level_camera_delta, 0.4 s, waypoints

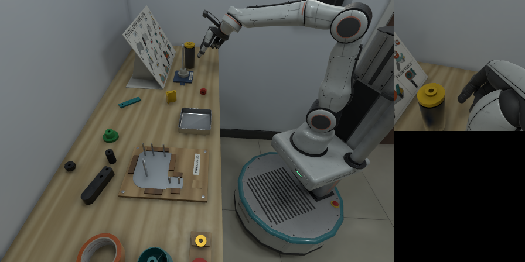R 33 514 1137, -50 86 11, 15 -4 99, 45, tips 21 21 177, 21 112 178, 9 62 105, -14 57 92, -30 55 83. Base. Camera 1481, 1 70 71, 100 -2 0

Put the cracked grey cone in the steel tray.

R468528427499487491490t500507500i501493500m499500500r499500502l500501501 B500500500
